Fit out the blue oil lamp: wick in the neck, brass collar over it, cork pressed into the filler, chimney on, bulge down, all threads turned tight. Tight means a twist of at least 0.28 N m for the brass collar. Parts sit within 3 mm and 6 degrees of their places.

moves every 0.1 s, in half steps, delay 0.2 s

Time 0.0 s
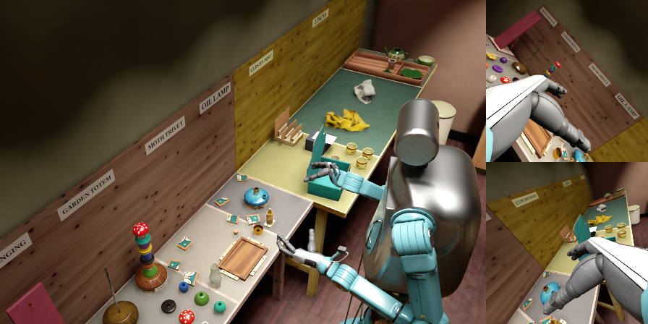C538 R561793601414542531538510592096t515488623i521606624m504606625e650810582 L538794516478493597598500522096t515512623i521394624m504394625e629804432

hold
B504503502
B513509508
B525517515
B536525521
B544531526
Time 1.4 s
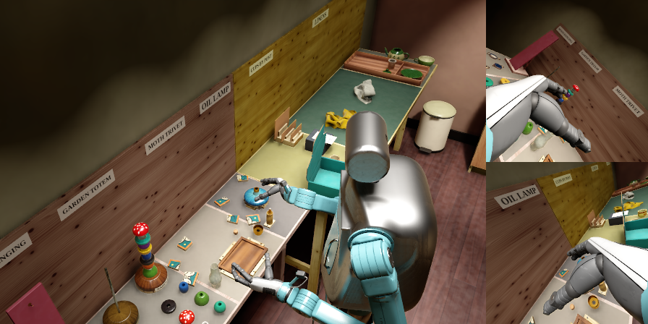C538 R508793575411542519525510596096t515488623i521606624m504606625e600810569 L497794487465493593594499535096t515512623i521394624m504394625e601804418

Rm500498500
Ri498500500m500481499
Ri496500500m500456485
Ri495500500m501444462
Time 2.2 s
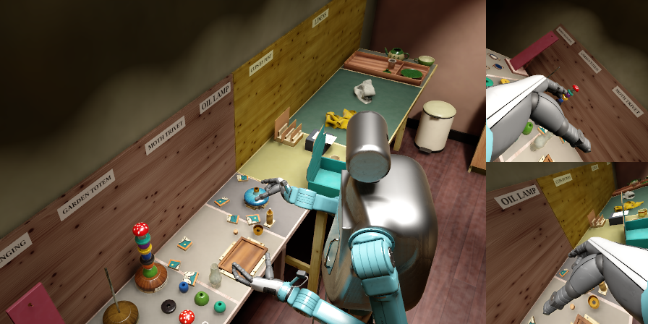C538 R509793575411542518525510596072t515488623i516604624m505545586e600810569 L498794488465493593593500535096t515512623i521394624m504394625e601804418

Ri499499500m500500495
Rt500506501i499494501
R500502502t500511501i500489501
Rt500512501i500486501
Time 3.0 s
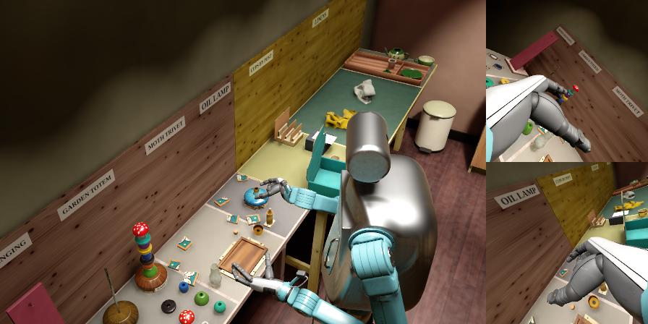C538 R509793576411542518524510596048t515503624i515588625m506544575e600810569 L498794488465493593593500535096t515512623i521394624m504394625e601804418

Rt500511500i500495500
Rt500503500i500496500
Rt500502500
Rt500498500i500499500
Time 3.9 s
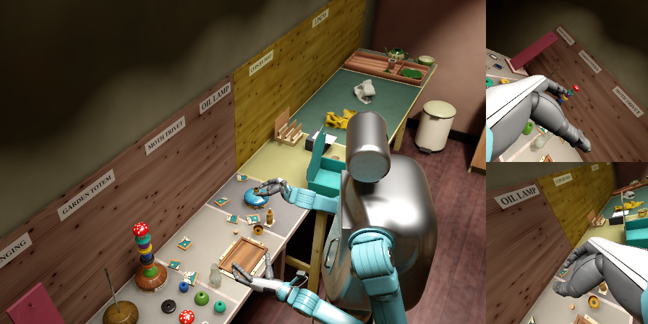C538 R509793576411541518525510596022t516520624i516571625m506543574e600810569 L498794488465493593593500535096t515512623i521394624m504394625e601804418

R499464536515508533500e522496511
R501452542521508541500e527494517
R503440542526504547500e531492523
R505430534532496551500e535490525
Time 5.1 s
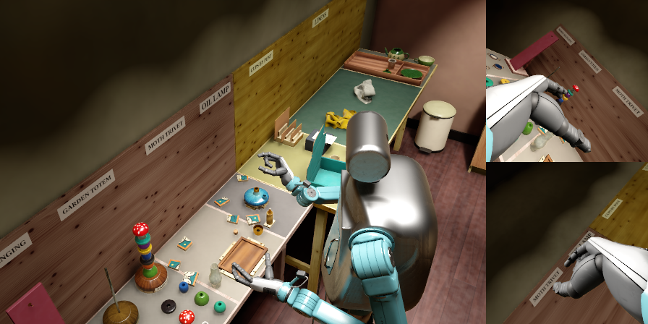C538 R509761577410463477491463592024t515520624i515575625m506544574e619803584 L498794488465493593594500535096t515512623i521394624m504394625e601804417

R499618460532446443500e539458543
R506640488528458431500e535458541
R515652519523474423500e531456537
R526650549521492421500e527458535
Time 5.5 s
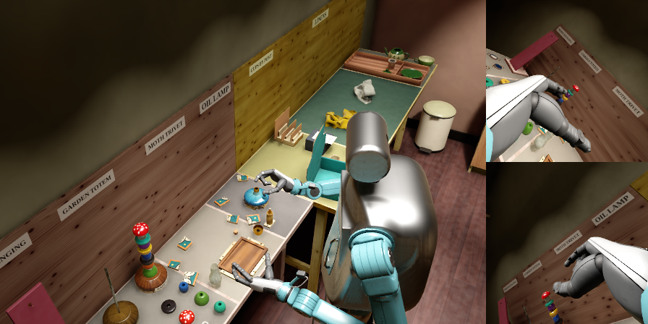C538 R509783565424501435442454567024t515520624i515575625m506544574e628795593 L498794488465493593594500535096t515512623i521394624m504394625e601804417

R535640575521508425500e523460531
R541622591520518431500e519464527
R545600604518528439500e515466525
R544578606518532449500e513470520
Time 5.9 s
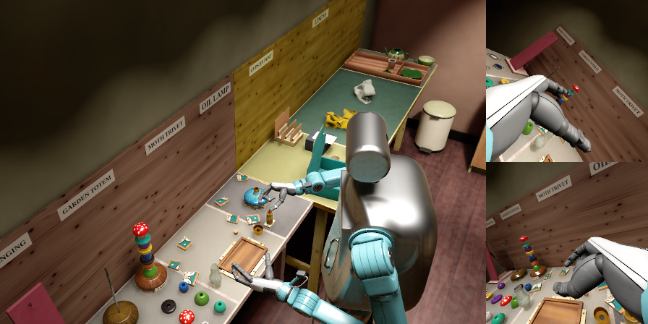C538 R516815577440549436422483560024t515520624i515575625m506544574e634786601 L498794488465493593594500535096t515512623i521394624m504394625e601804418

R543556599517532461500e507474518
R535538587517528471500e506478514
R528524569515524478500e504484510
R520512549510518486500e502490506
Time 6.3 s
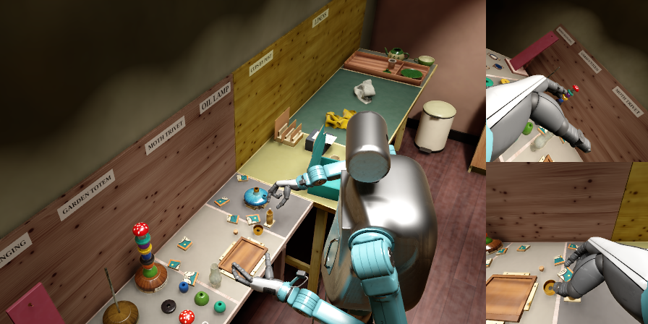C538 R525831599450574456434500575024t515520624i515575625m506544574e636779606 L498794488465493593593500535096t515512623i521394624m504394625e601804418

R511506526506510494500e502496502
R504502510502504498500
hold
hold
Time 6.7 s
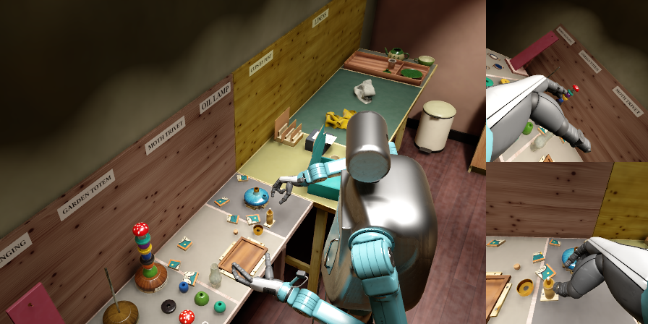C538 R529834608452581466443500582024t515520624i515575625m506544574e637776607 L498794488465493593594500535096t515512623i521394624m504394625e601804417

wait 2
R492514492t500503500i500498500
R482528485t500504500i500496500
R475540481t500504500
R471544481t500504500i500496500
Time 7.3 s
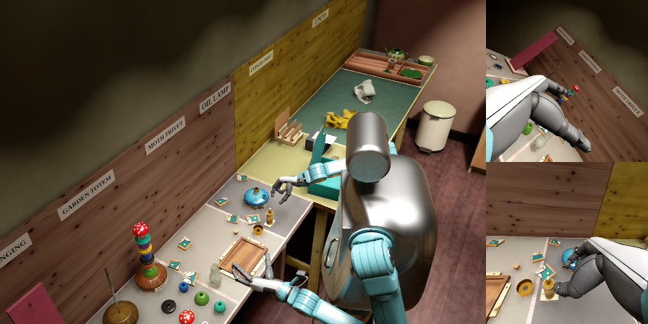C538 R528835608452581466443500582024t515520624i515574625m506544574e636778607 L498794488465493593593500535096t515512623i521394624m504394625e601804417

R475540483i500496500
R482530487t500503500
R492516492i500496500
Rt501508498i501492498m500500499
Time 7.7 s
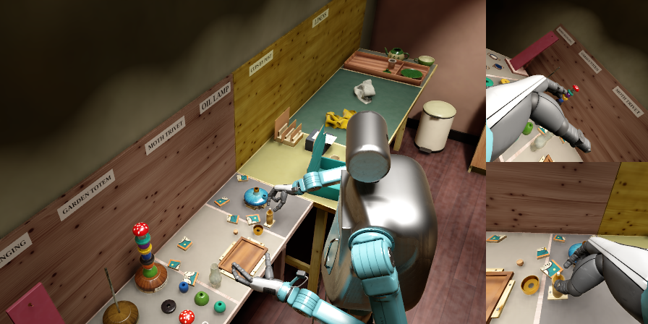C538 R523843604452581466443500582016t515525624i515570625m506544574e631786602 L498794488465493593593500536096t515512623i521394624m504394625e601804418

R500500500t500500501i500499500m500500501
Rt501506499i501494499m500500499
Rt501515496i502486496m500500497
Rt500502500i500498501m500501500
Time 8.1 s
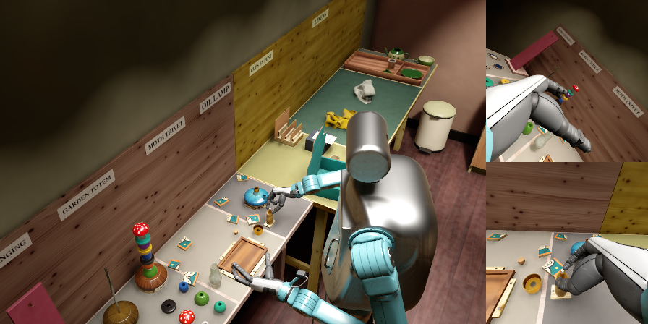C538 R522845603452581466443500582008t516530623i516564624m506543574e630788601 L498794488465493593593500535096t515512623i521394624m504394625e601804417

R498502500t499499502i499501502m500500501
Rt500499500i500501500m500500501
R498502498t501511497i502489496m500500497
Rt502520493i503482493m500500497
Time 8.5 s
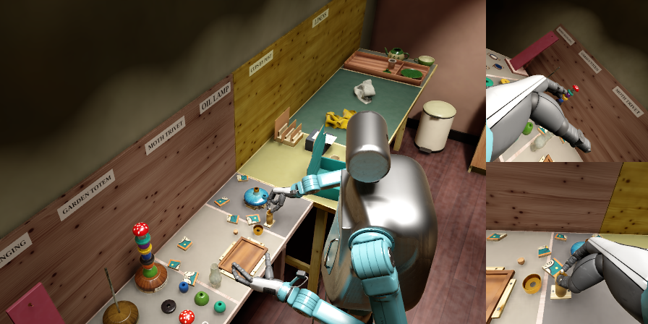C538 R522846603452581466443500582004t516533624i516561625m506544573e629788601 L498794488465493593593500535096t515512623i521394624m504394625e601804417

R500500500t500498501i499504501m500500501
Rt500504499i500497499m500500501
Rt501511496i501490496m500500498
R500492500t501515494i502485494
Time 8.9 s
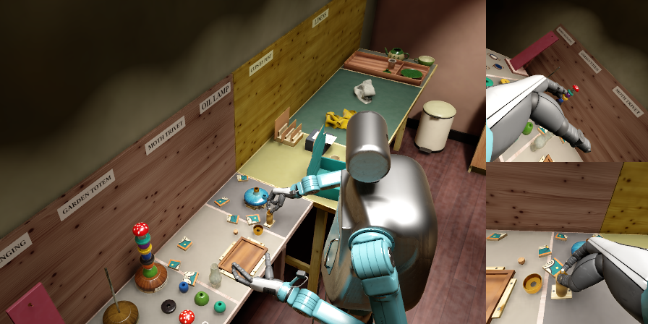C538 R521846603452581466443500582000t516536623i517558624m506544571e629788601 L498794488465493593593500535096t515512623i521394624m504394625e601804417

R500476500t501515495m500500497
R500456500m500500497e505478522
R500442500t502514495m500500497e505470528
R498434508500502500500t501508498i501492498m500500497e503470530
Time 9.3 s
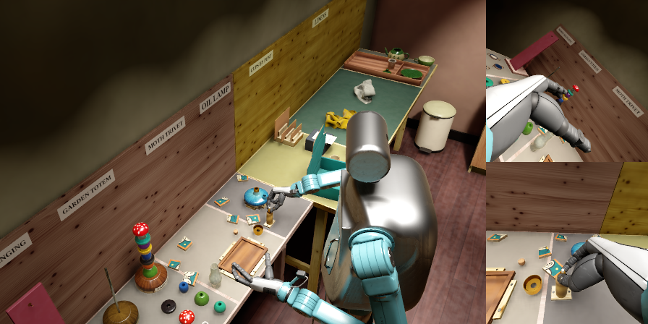C538 R521844603452581466443500582000t515538623i516557623m506544570e630788601 L498794488465493593593500535096t515512623i521394624m504394625e601804417

R493436520500506500500t501503499i501496499m500500497e497474528
R485450544500512500500m500500497e487482526
R474468569500520500500m500500497e473492521
R467482587500524500500t501506499i501495499m500501498
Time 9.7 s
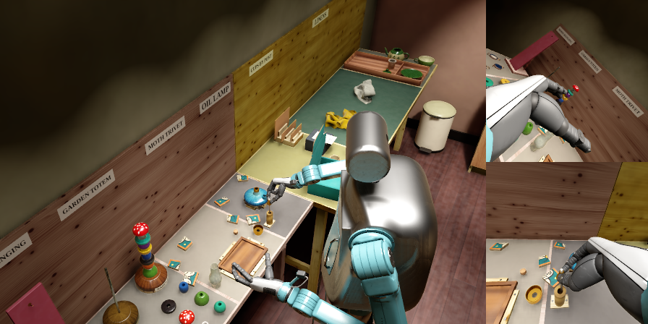C538 R521831605451581467444500583000t515537623i516558624m507544566e630782607 L498794488465493593594500535096t515512623i521394624m504394625e601805418

R465488595500526500500
R465490593502526500500
R467490587502526500500t501507497i501492497m500500499
R474490573500522500500t501509497i501490497e460504513
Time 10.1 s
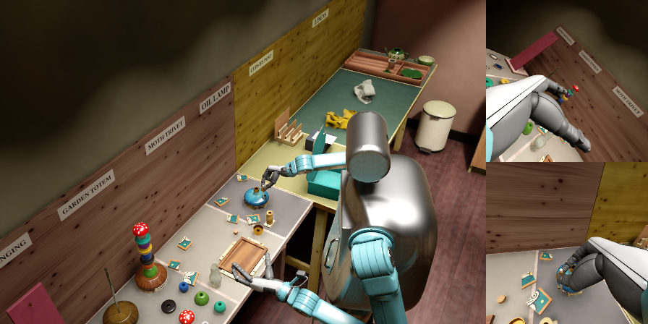C538 R514826622447581475458501591000t515537624i517558625m507545563e624781612 L498794488465493593593500536096t515512623i521394624m504394625e601804417

R480492553500516500500t501511496i501488495e470500511
R489496532502510500500t501509497i501491497e480500505
R496498514t501505498i501495498e492502502
R500500504
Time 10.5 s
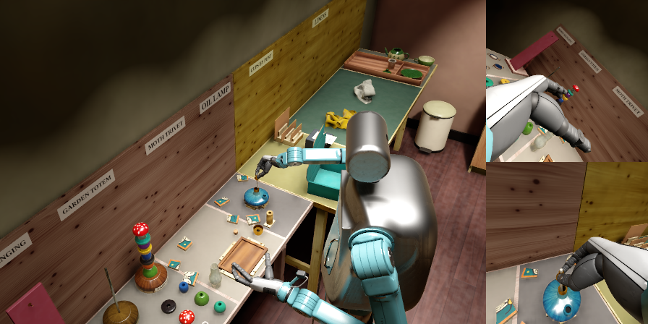C538 R508824637444581484473501596000t515537623i516557624m507545562e615782614 L498794488465493593593500536096t515512623i521394624m504394625e601804418

hold
Rt501506499
R500502500
R504516500500500504500
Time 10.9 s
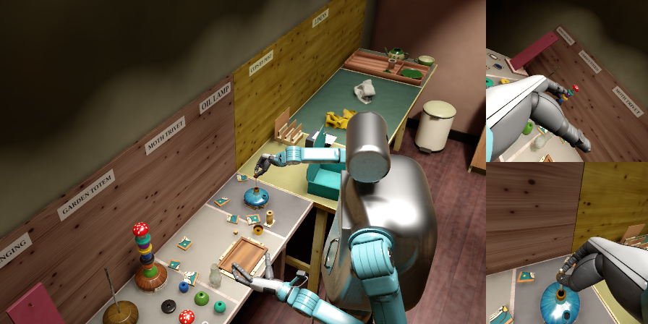C538 R508824639443581485475500597000t515537623i516558624m507545562e614782614 L498794488465493593593500535096t515512623i521394624m504394625e601805418

R506530500498500508500
R506546498
R502552500
R500554500
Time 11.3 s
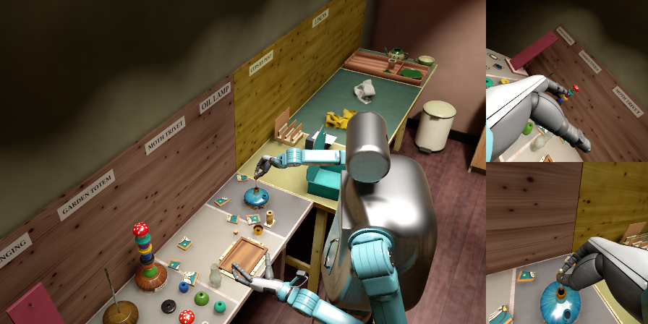C538 R508827639441580485475500597000t515537624i516558624m507545562e615784612 L498794488465493593593500535096t515512623i521394624m504394625e601804418

R500548500
R500536500
R500526500
R500520500
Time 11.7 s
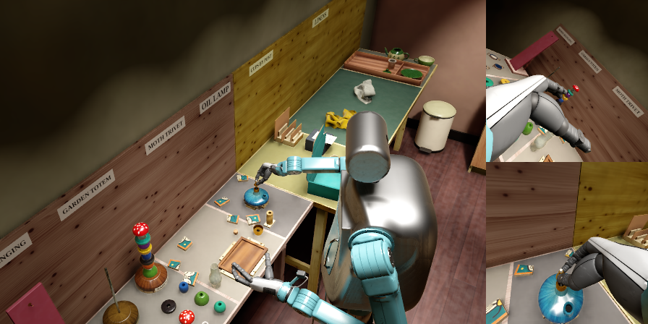C538 R509838639441579485474500597000t515537624i516558624m507545562e614789608 L498794488465493593593500535096t515512623i521394624m504394625e601804418

R500518500
hold
hold
R500504500500500500500t501508497i501492498
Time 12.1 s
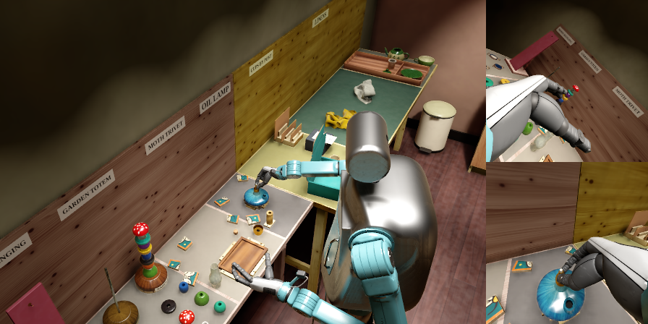C538 R509842639441579485474500597000t516537624i516558624m507545562e613791606 L498794488465493593593500535096t515512623i521394624m504394625e601804418

Rt501510496i501490497
Rt501512496i501488496
Rt501510497i501491497m500500501
Rt500498501i500505502m499497512
Rt499478504i502526504m498506540
Rt498464503i505540502m497539559
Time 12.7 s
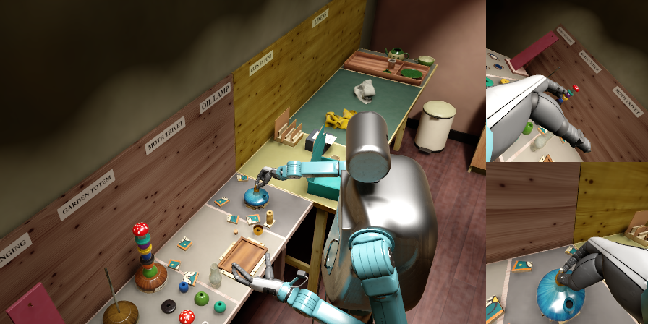C538 R509842639440579485474499597000t516537624i516557624m507545563e613791606 L498794488465493593593500535096t515512623i521394624m504394625e601804418

Rt500457499i504533500m498556550
Rt501469496i506524496m501552524
Rt501482496i504513497
Rm502515499
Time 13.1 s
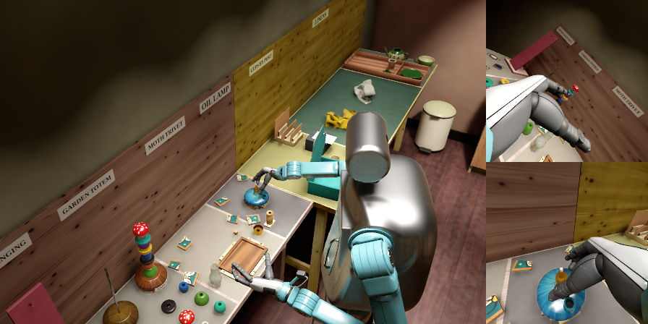C538 R509843639440579485474500597074t515500626i520596627m504584625e613792606 L498794488465493593593500535096t515512623i521394624m504394625e601804418

hold
hold
R506482500t500506501i500492501m500493500e510486510
R512466500t500511501i500486501m500488500e517476519
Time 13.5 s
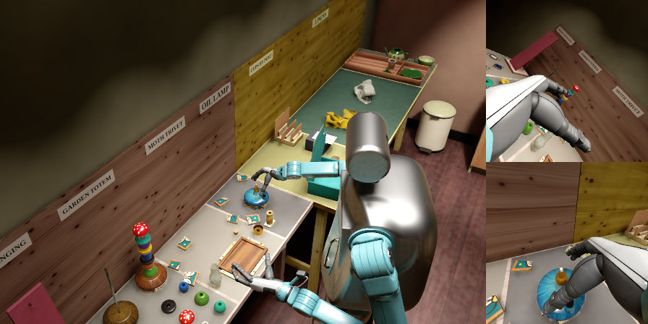C538 R509843639440579485474500597096t515488623i523605624m506605625e613792606 L498794488465493593593500535096t515512623i521394624m504394625e601804418

R512456494504492498500t500512501i500486501m500488500
R511458480508482494500t500510500i501494500m500495500
R501466458514466490500t500507501i500499500m500498500
R494480438520450487500t499502500i500499500m500498500
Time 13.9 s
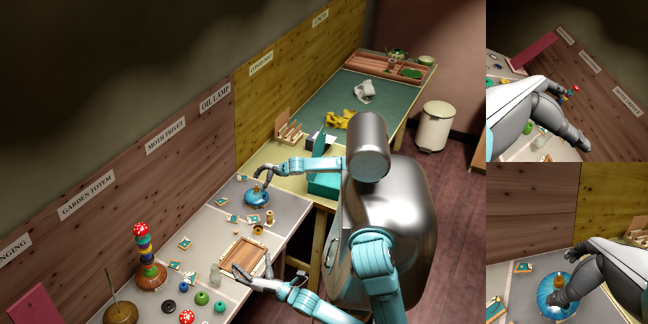C538 R511836638442580484471498596078t516499624i523591626m506594625e616787609 L498794488465493593593500535096t515512623i521394624m504394625e601804417

R490496430523444483500t500503500m500499500
R490504428525442483500t500510500i500496500m500495500
R490512428525442483500t500502500i500498500
R490518428523444483500t500505500i500496500m500495500
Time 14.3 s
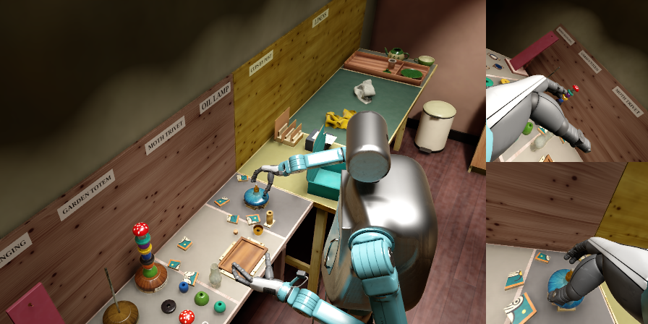C538 R510833626457588479440489579072t515504625i524590626m506592625e618778617 L498794488465493593593500535096t515512623i521394624m504394625e601804417

R490520428523444485500t500496500i501500500m501499500
R490520430523444485500
R490522428523442483500i500501500
R490522428523442483500m500501500
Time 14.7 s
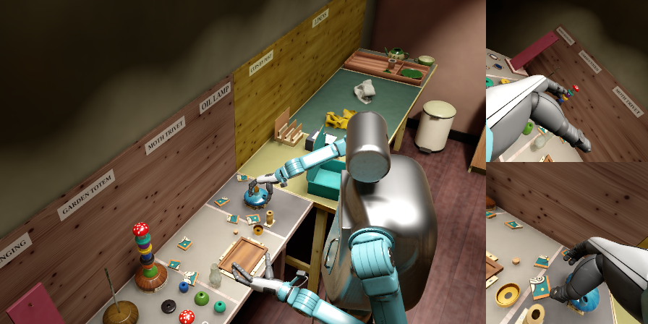C538 R509837610476595482412487545064t515508625i524587626m506588625e611771623 L498794488465493593593500536096t515512623i521394624m504394625e601804418

R490522428523444485500
R492520430523448485500
R494516442518456487500
R495512460512468490500
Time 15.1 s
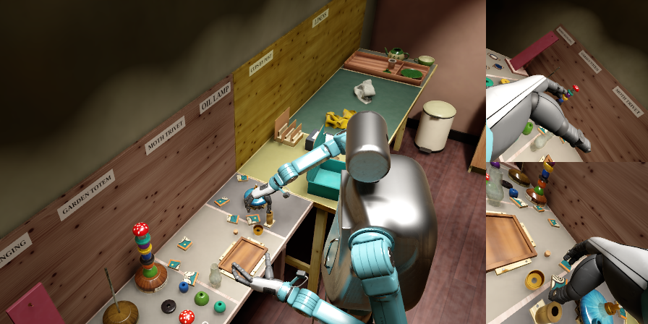C538 R508842596493599492400494505068t515505625i524588626m507588625e600771624 L498794488465493593593500536096t515512623i521394624m504394625e601804418

R499506478506482496500
R500502492502494498500
hold
hold
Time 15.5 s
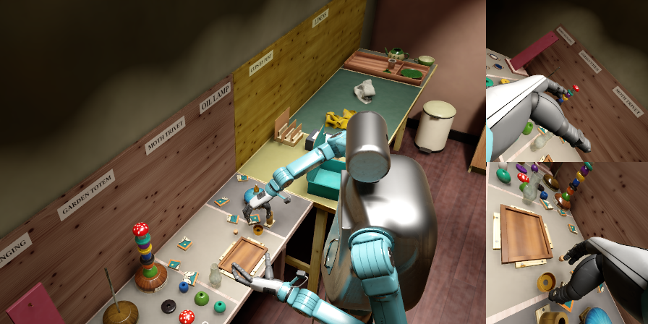C538 R507844589500600500401500485068t515505625i524588626m507589625e594773623 L498794488465493593593500536096t515512623i521394624m504394625e601804418

R500520500t500501500i500498500m500497500
R500542500t500503500i500496500m500495500
R500560500m500495500
R500566502t500503500i500496500m500495500
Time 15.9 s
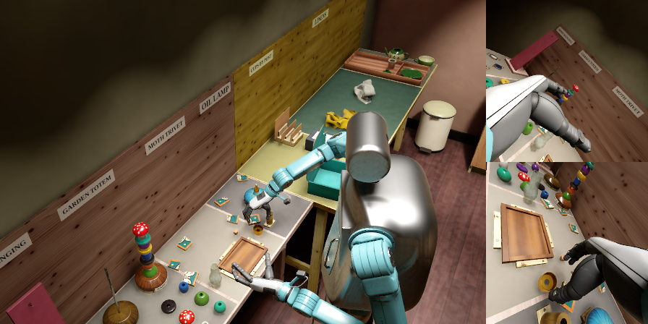C538 R507846588500600500401500485066t515506625i524587626m507587625e594774622 L498794488465493593593500535096t515512623i521394624m504394625e601804418

R500558500t500503500i500497500
R500542500
R500524500t500503500
Rt500500499i500499500m500499500
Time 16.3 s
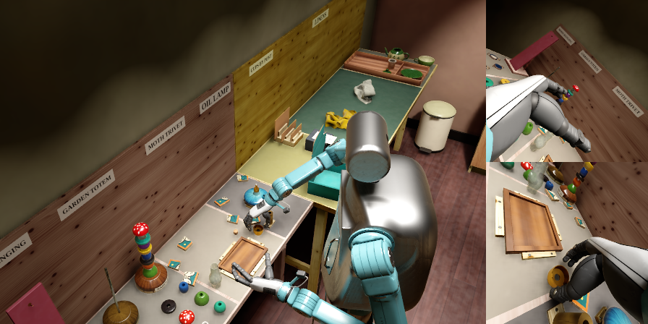C538 R507859589500600500401500485058t515509625i524583626m507582625e593780618 L498794488465493593593500535096t515512623i521394624m504394625e601804418

Rt500507499i500496499m500496499
Rt499500500i500499500m500500499
Rt500501500m500501500
R500500500t500504500i500496500m500496500
R500502500t500505500i500495500m500496501
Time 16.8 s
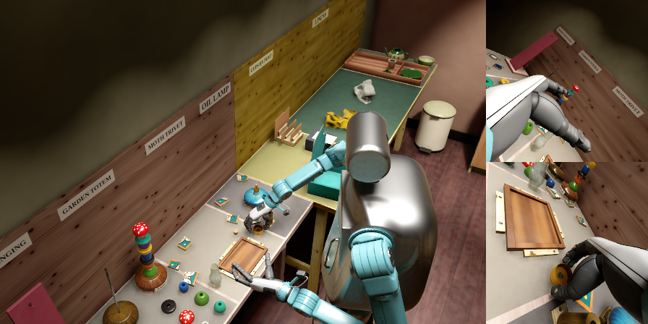C538 R507861589500600500401500485052t515513624i524580625m507580625e592782617 L498794488465493593593500535096t515512623i521394624m504394625e601804418

R500504500t500505500i500495500m500495500
Rt500504500i500495500m500495500
Rt500504500i500495500m500495500
Rt500504500i500495500m500495500
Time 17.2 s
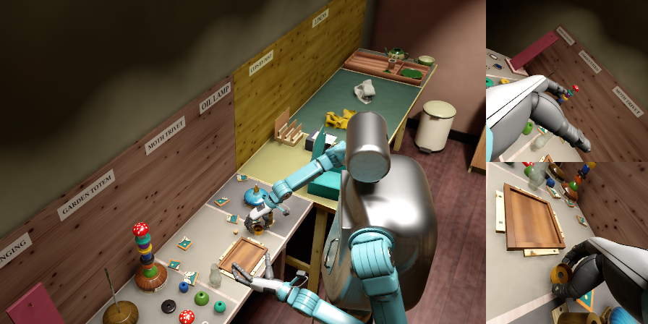C538 R507861589500600500401500485043t515517624i524576625m507576625e592782616 L498794488465493593593500535096t515512623i521394624m504394625e601804418

Rt500507499i500497499m500497499
Rt502524494i499490497m499490496
Rt504539486i498483495m499483493
Rt504542483i498480494m499481492
R500490500t504542483i497478494m500479492
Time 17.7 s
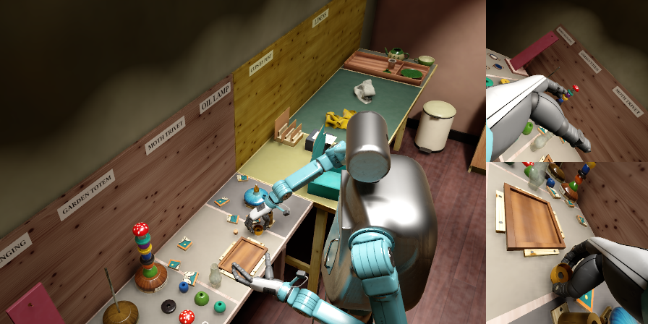C538 R507861589500600500401500485038t515519624i524572625m506572625e592782616 L498794488465493593593500535096t515512623i521394624m504394625e601804417

R500472500t504541484
R502448510500494500500
R501428526500484500500
R500420546500474500500
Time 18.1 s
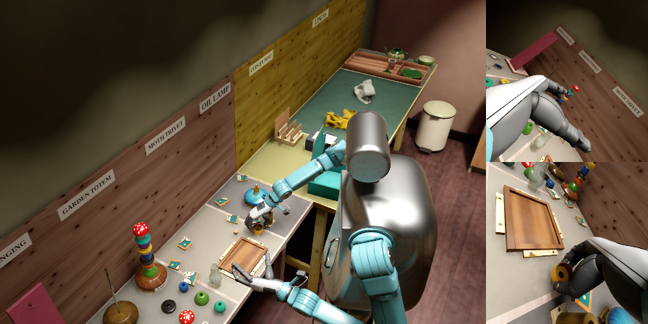C538 R507859589500600500401500485036t516521624i524572625m506572625e593781617 L498794488465493593593500535096t515512623i521394624m504394625e601804417

R500424568500468500500
R499436588500466498500
R497448600500466498500
R497456602498466500500
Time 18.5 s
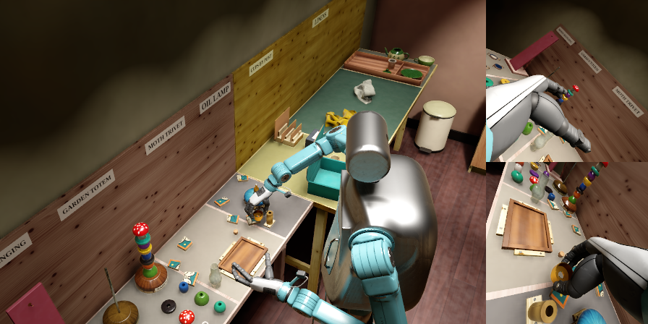C538 R508844597500600500405500469036t516521624i524572625m506572625e593766626 L498794488465493593593500535096t515512623i521394624m504394625e601804417

R499460602498464502500
R499460602498464502500
R499462598500466500500
R497466584500470500500
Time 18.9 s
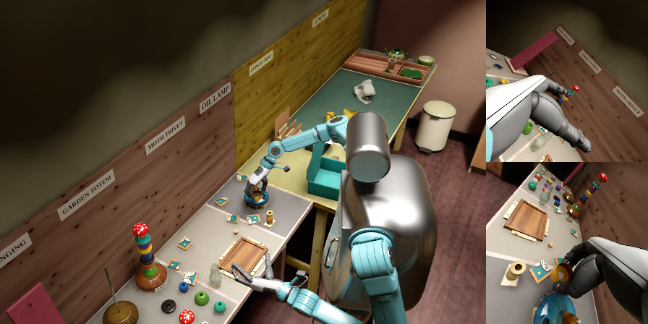C538 R507834619500600500415500447036t516521624i524572625m506572625e592759629 L498794488465493593593500535096t515512623i521394624m504394625e601804417

R500476564500478500500
R501484540502486500500
R501494518
hold
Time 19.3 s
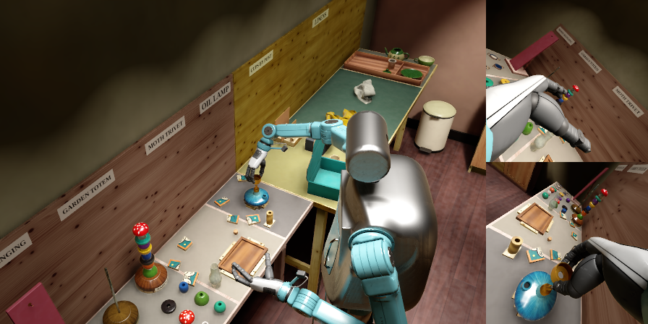C538 R507827636500600499428499430036t516521624i524572625m506572625e583761627 L498794488465493593593500536096t515512623i521394624m504394625e601804418

hold
R500500500
R500502502
R500514502500500498500
R500530500
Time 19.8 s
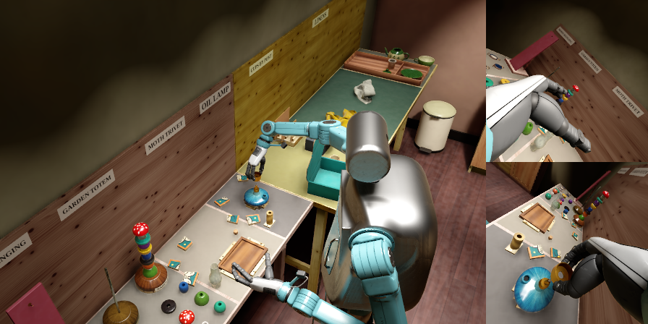C538 R507826639500600500430500428036t516521624i524572625m506572625e582761627 L498794488465493593593500535096t515512623i521394624m504394625e601804417

R500542500498500496500t503541483
R502546500
R500540500
R502534500
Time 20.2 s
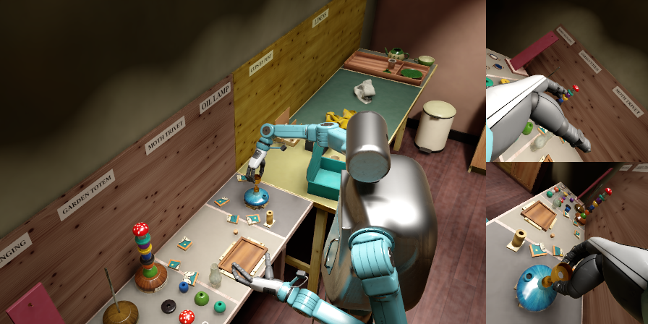C538 R507831639501600500430501428036t516521624i524572625m506572625e579764625 L498794488465493593593500535096t515512623i521394624m504394625e601804418

R500526500
R500522500
R498518500
R500516502
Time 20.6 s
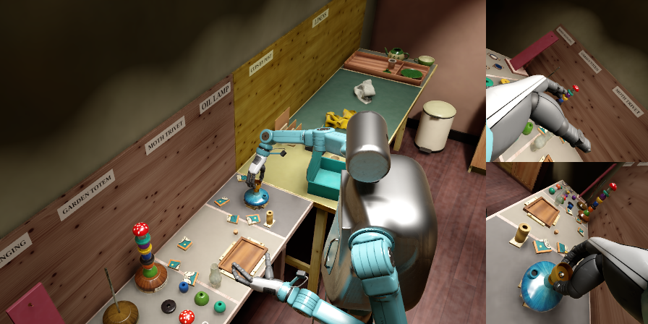C538 R507839639502600499430501428036t515521624i524572625m506572625e576767622 L498794488465493593593500535096t515512623i521394624m504394625e601804418

R500510500
hold
R500508500
hold
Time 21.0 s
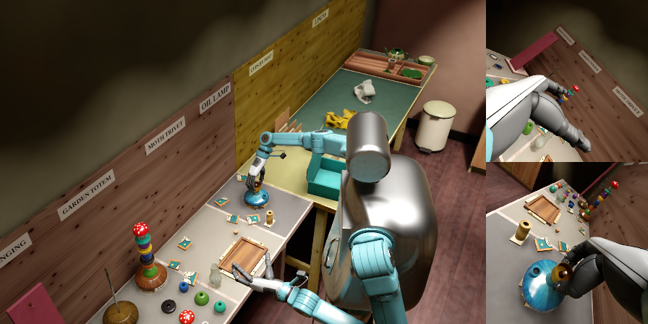C538 R507841639502600499430501428036t515521624i524572625m506572625e574768621 L498794487465493593593500535096t515512623i521394624m504394625e601804418

hold
R500508502500524498500
R500508502502548498500e563490524
R502508502502568500500e579478531
R502508500500582500500e573466528
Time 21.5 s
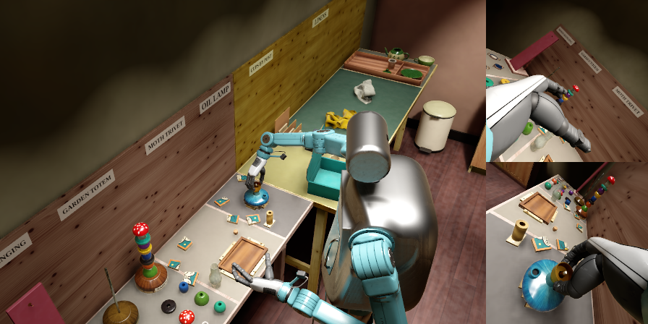C538 R507841639502600499423501437036t516521624i524572625m506572625e576768622 L498794487465493593594500535096t515512623i521394624m504394625e601804417

R502508500500578500500
R502508500500566500500
R502508500498556500500
R502508498498552500500
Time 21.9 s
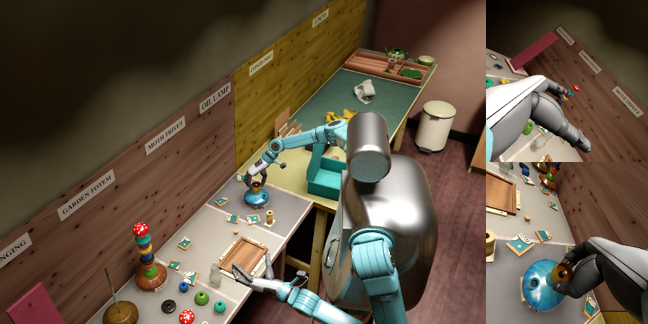C538 R507842639501600499401501484036t516521624i524572625m506572625e590762627 L498794487465493593594500535096t515512623i521394624m504394625e600804417

R502508496500552500500e516506501
R502508496500556500500e518526493
R502508498498560500500e516540487
R502508498498564498500e509548480
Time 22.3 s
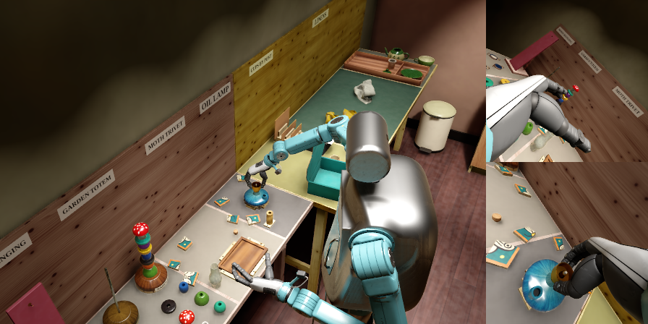C538 R507842639500600499402501522036t515521624i524572625m506572625e593759629 L498794488465493593594500535096t515512623i521394624m504394625e600804418

R502508498500580498500
R502508498500596500500
R502508498500606500500
R500508498500608500500
